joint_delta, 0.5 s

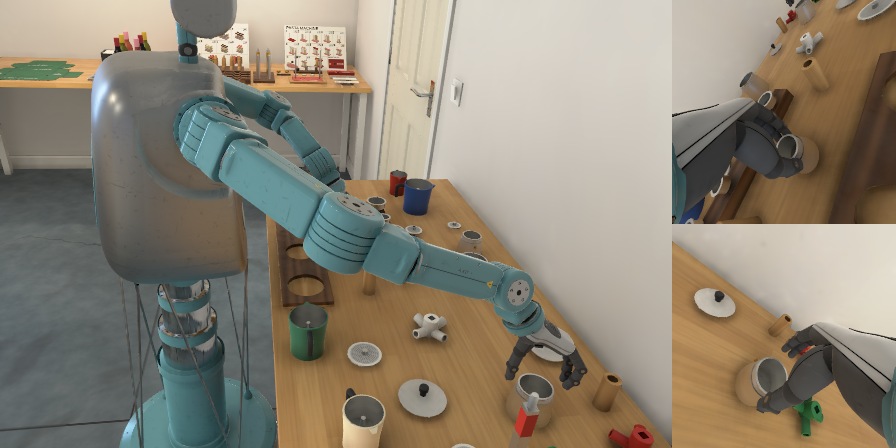R joints 71 70 -87 61 73 -34 31, 528 -617 889, 0 0 -100, 89 -45 0, 80, tips 15 -1 125, 21 94 126, 4 94 125. L joints 72 21 -99 102 35 -52 51, 429 -34 853, 0 0 -100, -68 73 0, 36, tips 15 -19 124, 22 -70 125, 4 -70 126. Torso joints 340. Base. Camera -91 -1068 1532, 37 80 -48, 92 -39 5

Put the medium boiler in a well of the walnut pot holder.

R475477495464513532491486t500506500i500492500m500490500 L585625522666564437525485t501489498i500507498m500504499 T499 B500500500
